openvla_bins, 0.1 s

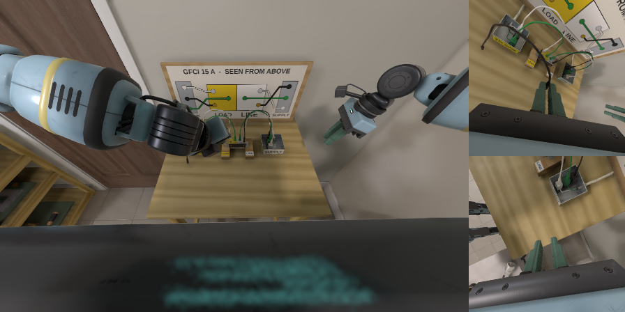R 312 -58 518, -32 53 78, 20 -77 61, 18. L -44 -45 462, 27 -2 96, 88 -41 -25, 7. Base. Head -1 52. Camera 557, 0 -61 -79

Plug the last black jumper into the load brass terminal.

128 128 128 128 128 128 41 131 126 143 139 122 134 0 128 128 128 128 128
